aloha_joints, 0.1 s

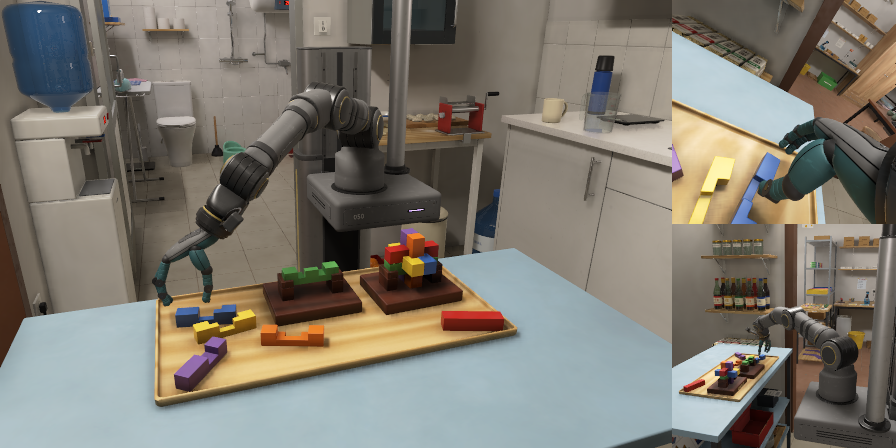R joints 36 64 -9 47 -25 46 86, 512 -467 871, 25 -2 -97, -27 -96 -5, 49, tips 13 8 104, 18 70 105, 3 71 105. Torso joints 525. Base. Camera 1279 -461 1274, -89 29 -35, 31 95 0
[0.636, 1.117, -0.158, 0.817, -0.443, 0.807, 1.502, 0.61, 0.013, 0.008, 0.104, 0.018, 0.070, 0.105, 0.003, 0.071, 0.105, 0.525, 0.000, 0.000, 0.000]

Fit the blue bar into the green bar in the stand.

[0.634, 1.127, -0.160, 0.804, -0.446, 0.801, 1.502, 0.62, 0.013, 0.008, 0.104, 0.018, 0.071, 0.106, 0.003, 0.071, 0.105, 0.525, 0.000, 0.000, 0.000]
